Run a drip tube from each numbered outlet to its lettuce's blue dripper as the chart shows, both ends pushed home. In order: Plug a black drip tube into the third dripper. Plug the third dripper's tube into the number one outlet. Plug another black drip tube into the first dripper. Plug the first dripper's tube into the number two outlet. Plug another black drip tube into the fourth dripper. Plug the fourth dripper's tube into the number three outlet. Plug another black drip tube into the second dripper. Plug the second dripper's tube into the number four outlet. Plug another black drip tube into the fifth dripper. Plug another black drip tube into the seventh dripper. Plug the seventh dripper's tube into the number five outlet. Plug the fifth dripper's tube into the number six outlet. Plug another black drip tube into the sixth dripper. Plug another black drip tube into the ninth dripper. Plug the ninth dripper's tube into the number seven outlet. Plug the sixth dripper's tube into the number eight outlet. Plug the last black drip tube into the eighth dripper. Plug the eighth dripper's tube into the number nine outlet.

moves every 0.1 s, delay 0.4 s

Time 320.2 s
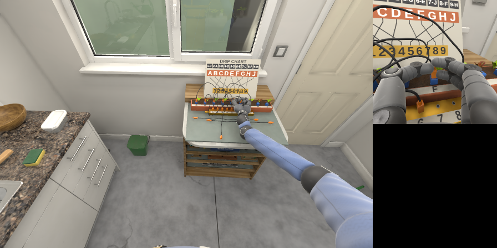C547 R607694498522512597598502478000t500487658i515502659m485513660e628648316

hold
hold
hold
hold
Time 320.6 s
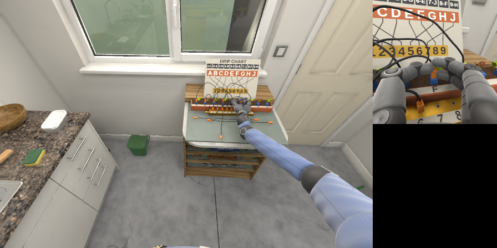C547 R607694498522512597598502478000t500487658i515502659m485513660e628648316

hold
hold
hold
hold
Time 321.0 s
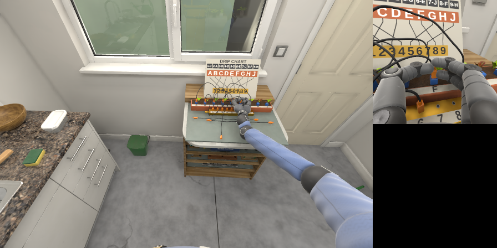C547 R607694498522512597598502478000t500487658i515502659m485513660e628648316

hold
hold
hold
hold
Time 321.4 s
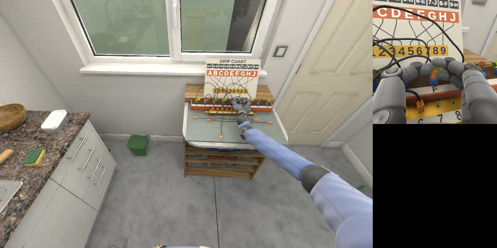C547 R607694498522512597598502478000t500487658i515502659m485513660e628648316

hold
hold
hold
hold
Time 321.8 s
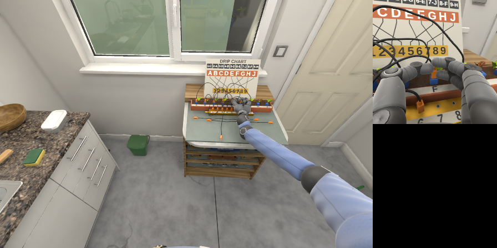C547 R607694498522512597598502478000t500487658i515502659m485513660e628648316

hold
hold
Rm500480488
Rt500516489i500491493m500485491
